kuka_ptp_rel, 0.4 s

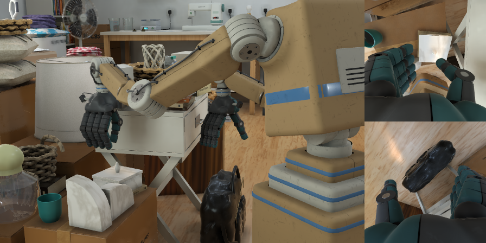R joints 56 -1 70 5 -115 -72, 626 -84 483, -10 0 -99, 0 100 0, 156, tips 0 -96 181, 43 93 184, 14 93 184, -14 93 184, -43 93 184. L joints 55 38 63 33 -107 120, 678 430 544, 0 1 -100, 50 -86 -1, 58, tips 0 44 180, 43 -40 183, 14 -40 183, -14 -40 183, -43 -40 183. Torso joints 183. Camera -876 1029 982, 84 -50 -22, -52 -86 -2

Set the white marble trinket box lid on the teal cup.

R: PTP_REL {A1 0.41, A2 0.05, A3 -0.10, A4 0.04, A5 -0.54, A6 0.15}
L: PTP_REL {A1 0.03, A2 2.22, A3 4.56, A4 2.89, A5 -1.19, A6 2.02}
L: GRIP(58.0)
SET_torso({t1 -36.8})
